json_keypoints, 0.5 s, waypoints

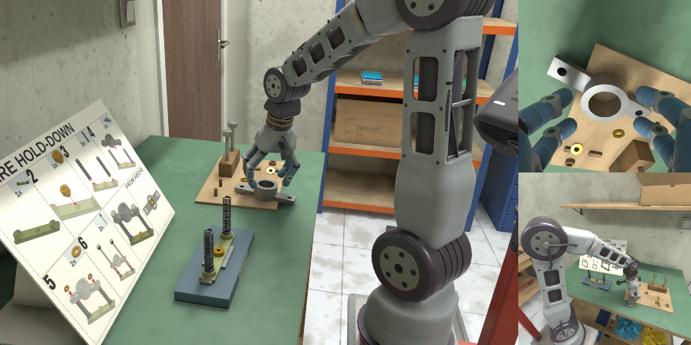R 634 -289 65, 15 -17 -97, 89 46 6, 64, tips 18 -40 147, 18 40 146, -18 40 146, -18 -39 147. Base. Camera 491 690 533, 15 -90 -42, -98 -18 3
{"arm": {"points": [616.2, -268.3, 181.4, 597.0, -308.1, 62.2, 671.4, -269.8, 66.9], "thumb": [18.1, -40.2, 146.8], "index": [18.4, 39.6, 146.3], "middle": [-18.4, 39.6, 146.5], "ring": [-18.4, -39.3, 146.8]}, "base": [0.0, 0.0, 0.000]}

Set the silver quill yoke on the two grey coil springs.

{"arm": {"points": [619.6, -273.0, 156.7, 600.3, -312.9, 37.6, 674.8, -274.5, 42.2], "thumb": [18.1, -40.4, 146.8], "middle": [-18.4, 39.7, 146.5], "ring": [-18.4, -39.7, 146.8]}}
